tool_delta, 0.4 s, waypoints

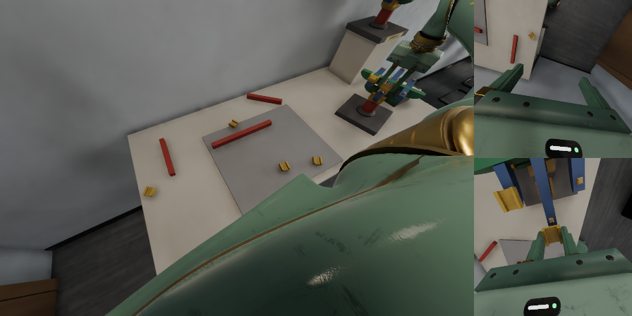R 542 349 519, 0 100 -1, 69 -1 -72, 31. L -438 136 129, 0 100 0, -82 0 -57, 110. Base. Head -34 59. Camera 576, 0 85 52, 100 0 0

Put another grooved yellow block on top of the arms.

R502500502500501500469 L500500500
